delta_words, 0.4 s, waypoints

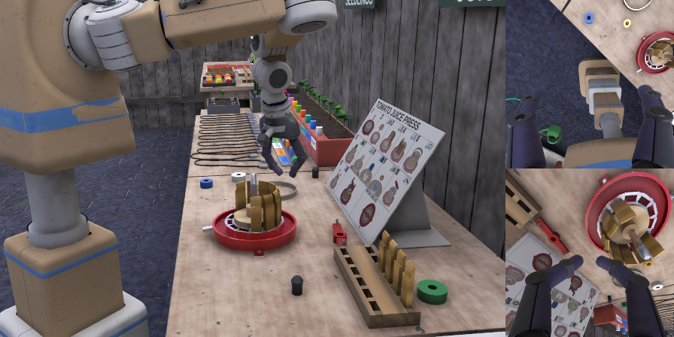R 67 349 1046, 14 96 24, -86 -1 52, 17, tips 0 -17 146, 0 16 147. L -263 112 1334, 0 100 0, 76 0 -65, 126, tips 0 75 146, 0 -74 147. Base. Camera 533, -1 31 95, 100 2 0

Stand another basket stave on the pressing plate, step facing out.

R right 115 down 12 near 108 ccw 21 open 1t500501500i500499500 L away 1 tipaway 0 B500500500
